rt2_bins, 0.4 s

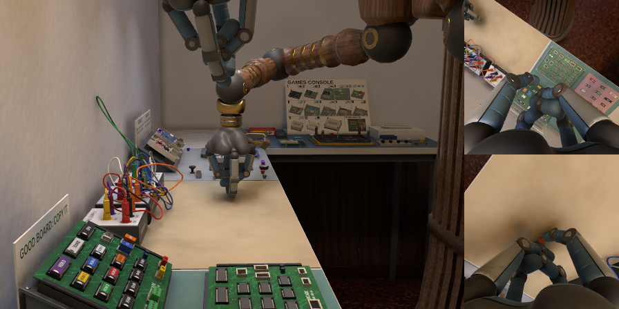R 495 -246 19, 0 0 -100, 100 9 0, 0, tips 0 21 147, 16 0 177, 0 -24 104, -14 0 175. L 541 367 362, -22 -30 -93, -96 26 15, 0, tips 0 -20 148, 20 0 179, 0 24 107, -20 0 179. Base. Camera 581 1174 383, -6 -98 -18, -100 6 0

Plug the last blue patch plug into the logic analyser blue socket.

0 128 128 126 128 128 128 255 128 128 128 128 128 128 128 128 128 128 128 128 128 128 128 128 128 128 255 128 128 130 128 128 128 128 128 128 128 128 128 128 128 128
